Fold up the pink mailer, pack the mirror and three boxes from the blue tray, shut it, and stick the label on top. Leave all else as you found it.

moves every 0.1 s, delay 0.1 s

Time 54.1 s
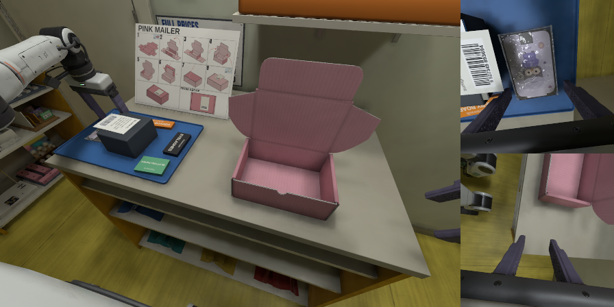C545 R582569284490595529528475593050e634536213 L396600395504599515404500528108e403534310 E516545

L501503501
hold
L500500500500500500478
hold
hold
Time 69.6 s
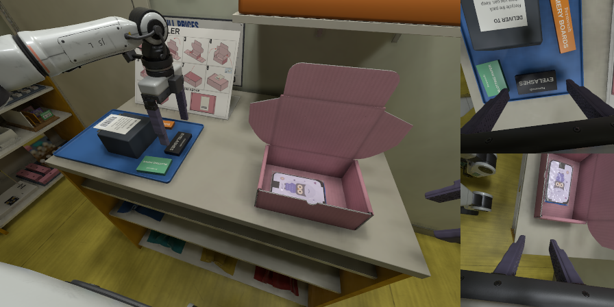C545 R582569284490595529528475593050e634536213 L458591365500600500527500596119e406528311 E516545

L500527500
L500515500
hold
hold
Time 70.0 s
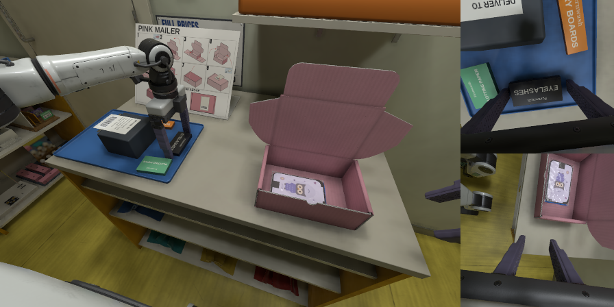C545 R582569284490595529528475593050e634536213 L458603365500600500527500596119e405533311 E516545

L500500500500500500478
hold
hold
hold
hold
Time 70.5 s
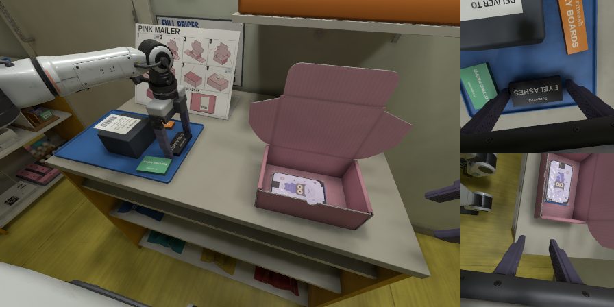C545 R582569284490595529528475593050e633536213 L458603365500600500527500596107e405533311 E516545

hold
L500497500
L500483500
L500470500
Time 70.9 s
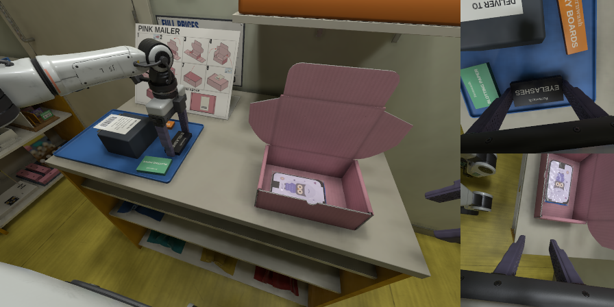C545 R582569284490595529528475593050e634536213 L458602364500600500527500596099e405533311 E516545

L500477500
hold
L500500500
hold
L500496500
